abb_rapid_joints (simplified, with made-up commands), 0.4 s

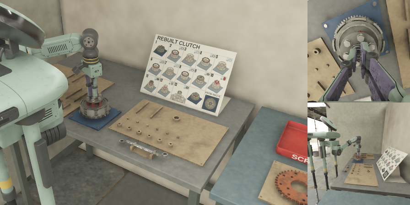R joints -83 106 61 124 60 103 147, 549 97 115, 0 0 -100, 26 96 0, 7. Torso joints 584. Base. Camera -301 -855 856, 68 50 -53, 61 -79 3
MoveAbsJ [-83.4,106.2,61.0,124.0,59.8,103.4,146.9], v10, fine, tool0;
g_MoveTo 6.6;
Set_torso [584.0];
Set_base [0.0,0.0,0.0];

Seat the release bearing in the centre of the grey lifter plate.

MoveAbsJ [-87.1,110.4,51.3,119.9,51.1,109.6,148.4], v200, fine, tool0;
g_MoveTo 64.9;
